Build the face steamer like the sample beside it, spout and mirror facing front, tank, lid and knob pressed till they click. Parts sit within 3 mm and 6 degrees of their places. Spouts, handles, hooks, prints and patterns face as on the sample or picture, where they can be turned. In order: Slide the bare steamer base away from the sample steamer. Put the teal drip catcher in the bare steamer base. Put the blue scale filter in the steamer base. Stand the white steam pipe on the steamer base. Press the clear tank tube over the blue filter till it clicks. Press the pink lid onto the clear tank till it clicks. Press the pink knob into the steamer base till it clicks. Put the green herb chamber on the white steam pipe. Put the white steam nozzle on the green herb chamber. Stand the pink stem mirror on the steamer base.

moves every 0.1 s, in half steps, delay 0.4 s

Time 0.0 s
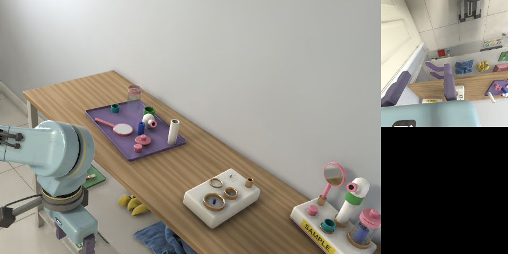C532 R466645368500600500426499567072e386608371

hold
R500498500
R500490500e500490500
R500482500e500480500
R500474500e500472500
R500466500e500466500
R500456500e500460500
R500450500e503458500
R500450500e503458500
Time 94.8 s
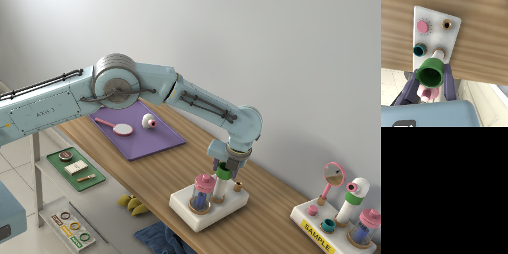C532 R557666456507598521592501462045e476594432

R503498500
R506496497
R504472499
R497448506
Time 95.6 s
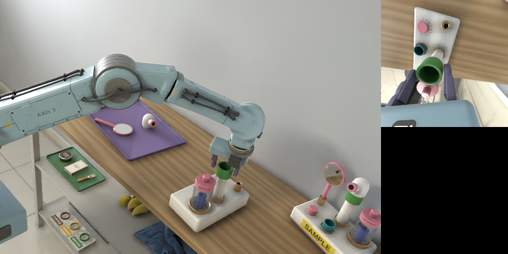C532 R558662456507598520592502462056e476594432

R445518591496486501500
R445522591493486501500
R445524591493484501500e479504548
R445526591494484503500
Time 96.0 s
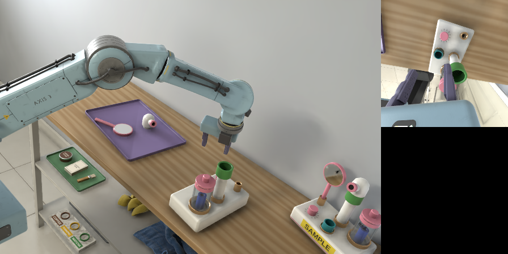C532 R548656472505598519594501466056e470587439

R445524591494486503500
R445524593494486500500
R447526592494484500500
R447526589493484501500
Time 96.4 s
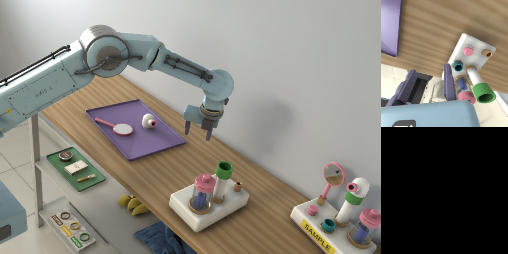C532 R535662494502599514598501479056e464586453

R445524591493486501500
R444524592494486500500
R445524593496484501500
R447526592494484500500
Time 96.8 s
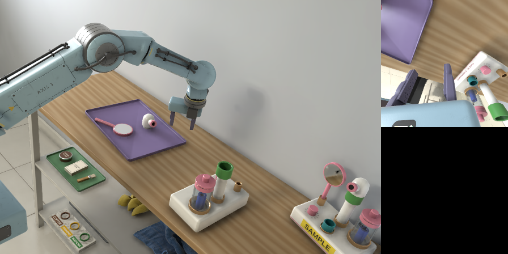C532 R523668515500600509600501490056e459591466

R445528591494486500500
R447528589494486500500
R453532581494488500500
R457536574497490500500
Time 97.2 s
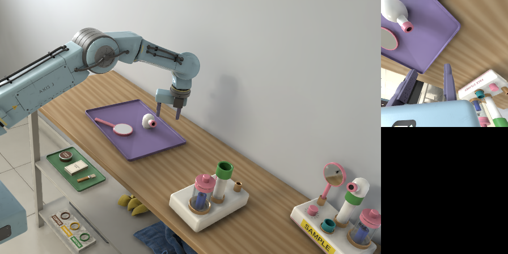C532 R510673535499600504600501502056e453600479

R463536560499492499500
R475534540
R487530524
R496520510
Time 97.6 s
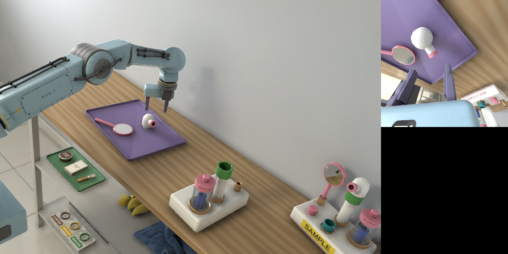C532 R501679551498600501599502510056e449613488

R500510503
hold
R501502499
hold
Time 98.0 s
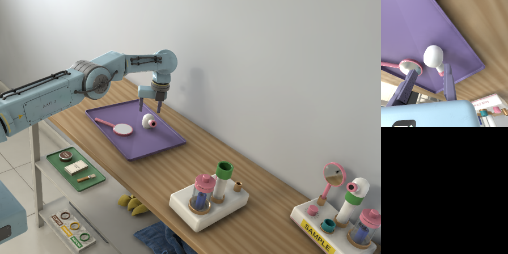C532 R496686559499600500599501512056e447629494

hold
hold
R499520499
R499542496
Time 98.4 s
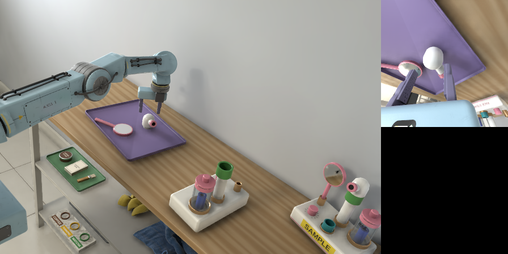C532 R496687559499600500599501512056e447629494

R499552499500498503500
R499550499
R499536499500500500500
R496518498501500499481
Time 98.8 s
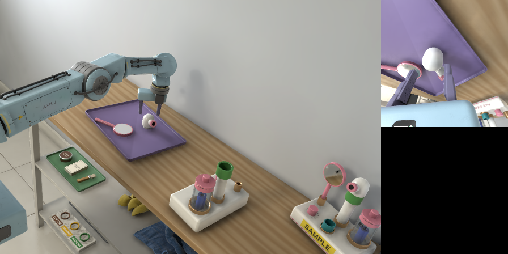C532 R496691559499600500599501512056e447629494

R496508501
R499502501500500500500
R500500500
hold
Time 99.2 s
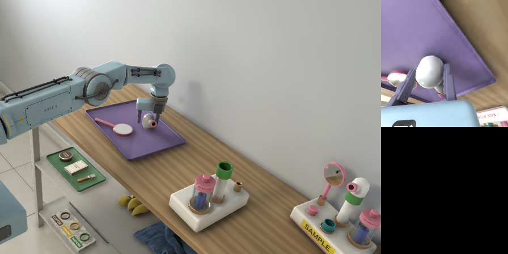C532 R496699558498600500599502513056e448634494

hold
R501496499
R504476490500498500490
R510454479500494500500
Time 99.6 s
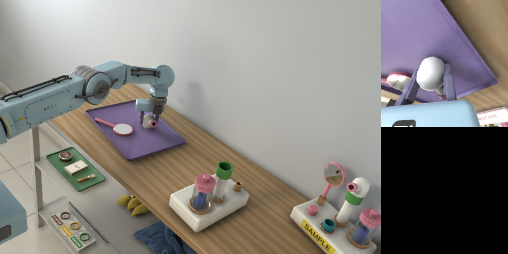C532 R495699558498600500599502513044e447632495

R524440455500476500500
R534444434497454500500e522408457
R537452429497440500500
R531464434499434501500
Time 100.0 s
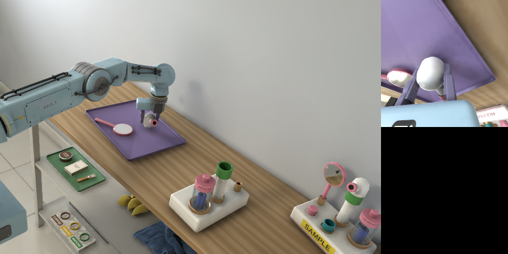C532 R496694556499600501599501515044e448625493

R531470437499432501500
R533468436500432500500
R534470434499430499500
R531472434499430499500
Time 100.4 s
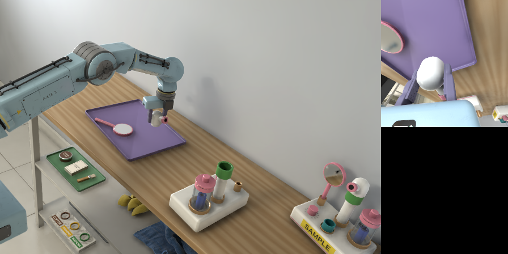C532 R503684542499600500584501555044e453608484

R531474437499430501500
R533472436499430501500
R533472436500432500500
R533472433500430500500
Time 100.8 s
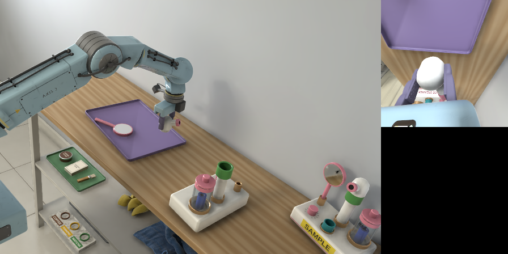C532 R510677528500600500544500590044e458597473

R531474434497430500500
R531474437499432501500
R531472437500432500500e521484441
R534472434500430500500
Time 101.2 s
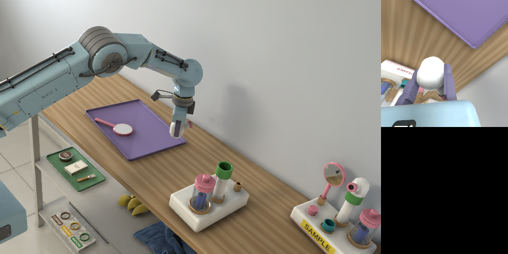C532 R518671513500600500492500600044e462591461

R531472437500430500500
R531474437500430500500
R531474434500430500500
R531472434500430503500
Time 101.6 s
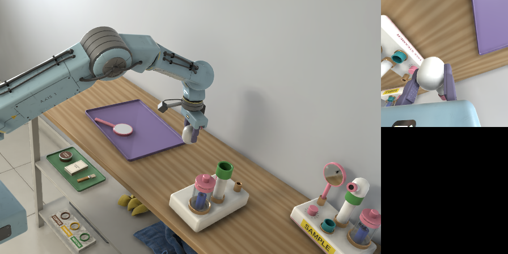C532 R525665499500600500443500582044e466587449

R533472436499430501500
R533474436500430500500
R531474437501430501500
R534476432500430500500
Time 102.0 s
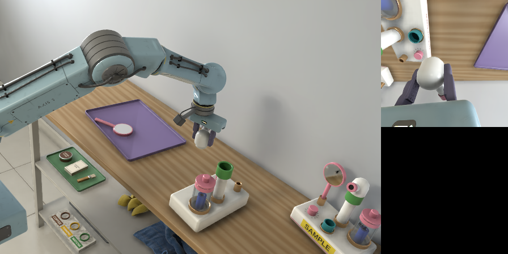C532 R532659485500600501409499541044e469585437

R537480426500438500500
R539482422499450501500
R531496437499470501500
R518512464500488500500
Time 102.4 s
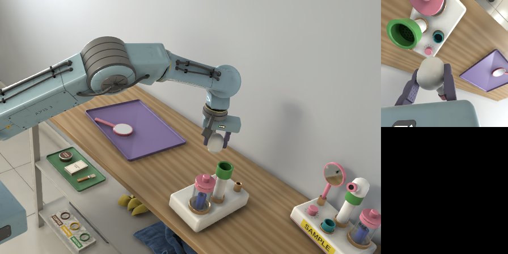C532 R539653470499600501401500488044e472585428

R509516483
R504512493
R500506500500500500500
hold
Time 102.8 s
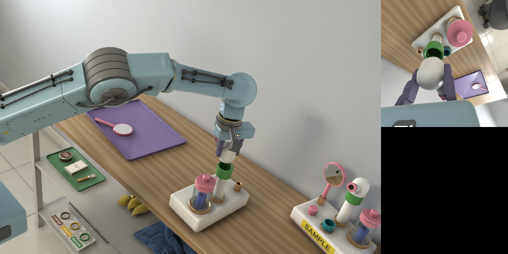C532 R546652457499600501407499464044e474588421

hold
hold
hold
hold
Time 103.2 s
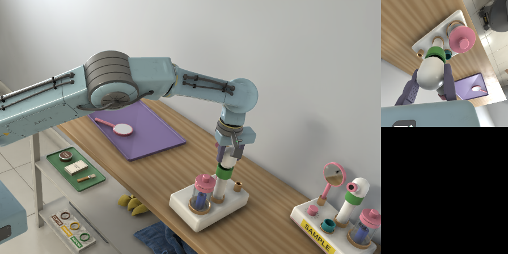C532 R546654456499600501407499464044e475588421

R499502501500498500500
R497506500
R497508500e504504490
R500510500e506506492
R501510499
R501510499
R501512499
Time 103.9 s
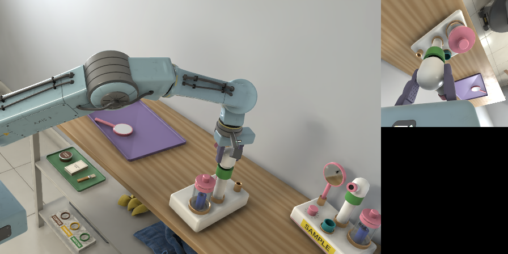C532 R546655457499600501407499463044e475588420

R503514500
R500514500
R500516500
R500518500
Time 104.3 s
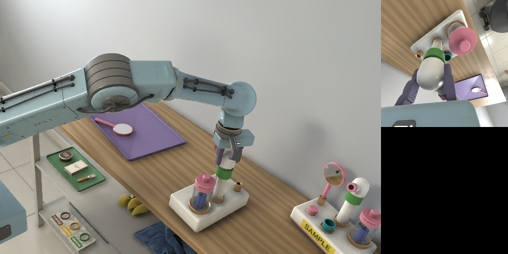C532 R546657456499600501407500463044e476589419

R500518500
R497520500
R500524500
R500530500
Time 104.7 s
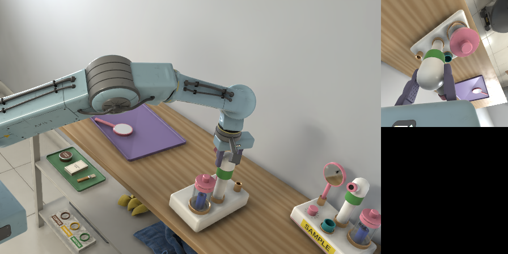C532 R547658456500600501407500463044e476590419

R500532500
hold
hold
R500516500
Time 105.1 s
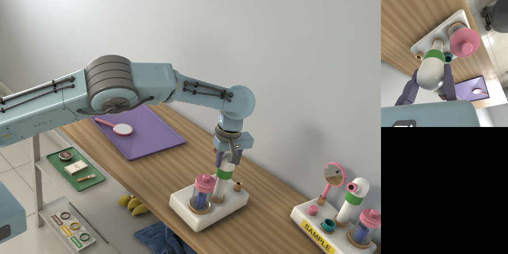C532 R546659456501600501407501463044e476590419

R500504500498500504511
R499502501
hold
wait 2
R497498497
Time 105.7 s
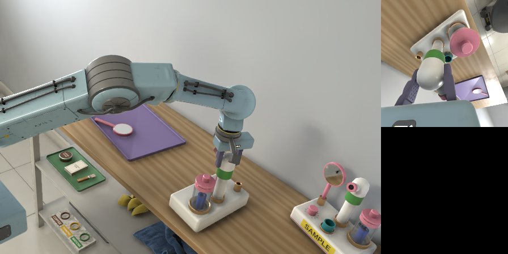C532 R546659456499600501407500463050e476590419

R494494497
R496472498
R497448503
R483438517
R465444536501498501500
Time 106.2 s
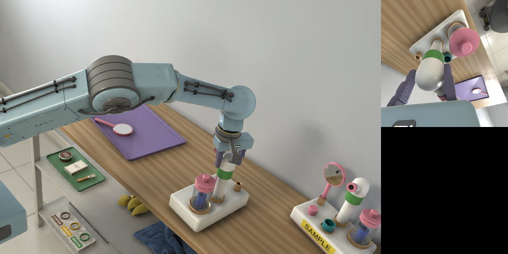C532 R546659456499600500407499463055e476590419

R443472557504492502500
R430506569506486503467
R426526573506482503500
R426532573507480504500e489486505
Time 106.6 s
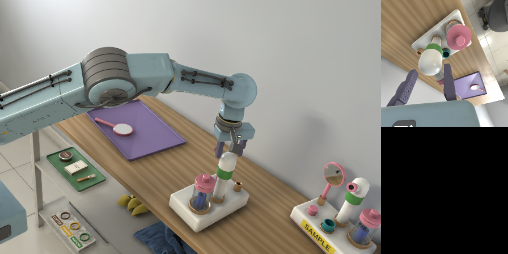C532 R544649457499600500407499463055e473585420

R428534572508480506500e494494506
R429534570508480506500e495498513
R426534573507480504500e497500520
R428534572507480504500
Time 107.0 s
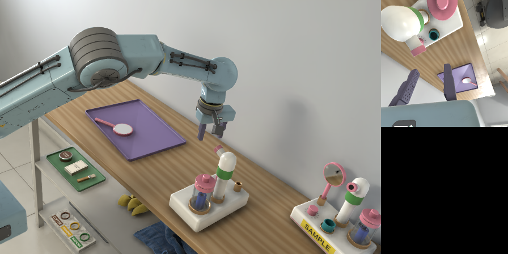C532 R530648472497600504411499454048e467577423

R428536572508478506500
R426536573508478506500
R426536570506480506500
R426534570506480506500
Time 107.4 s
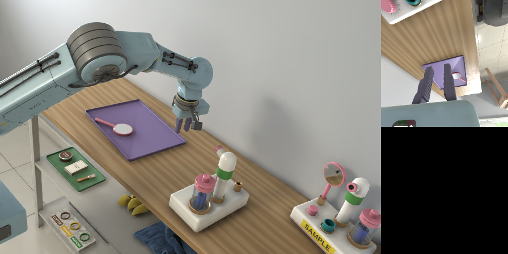C532 R514655488493599509419499441022e466577426

R428534572507480507500
R428536572507478507500
R428536572507478507500
R426534570504480507500
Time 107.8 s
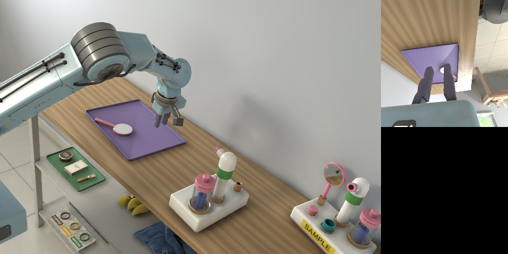C532 R497663504487598512430499428022e467579433

R428534569504480507500e503540552
R426536570504478507500
R428538569505480509500
R428540569504480507500
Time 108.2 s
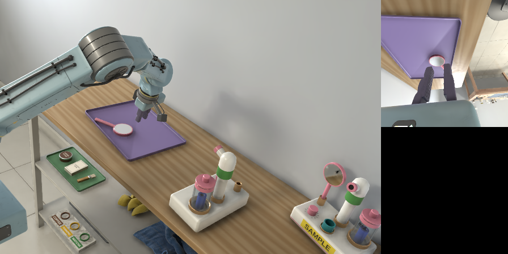C532 R481671520479597514443500418022e467585443

R432544565503484506500
R435548562503488506500
R455544543503494503500
R475536523
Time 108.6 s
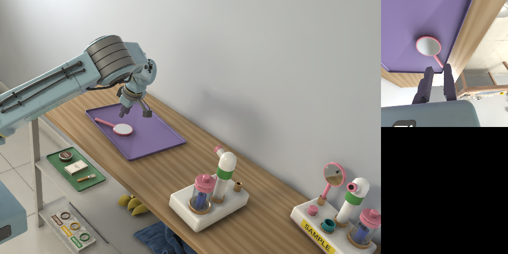C532 R462680537470595513458499409022e467596460

R491524508
R497516503
hold
hold
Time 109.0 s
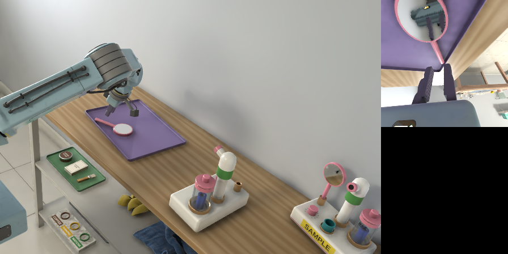C532 R450690548467594512466500406022e464605470

hold
hold
hold
R504516502
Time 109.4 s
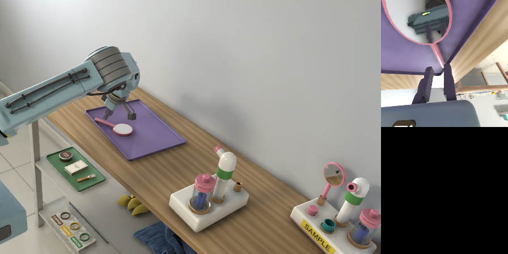C532 R450693549467594512465500406022e464606471

R507530502499500499500
R504536502
R500534500
R501526501
R501516504
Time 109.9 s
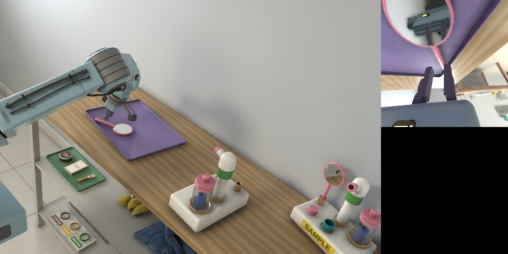C532 R450695549467594512465500406022e464607471

hold
hold
R500500500501500499485
hold
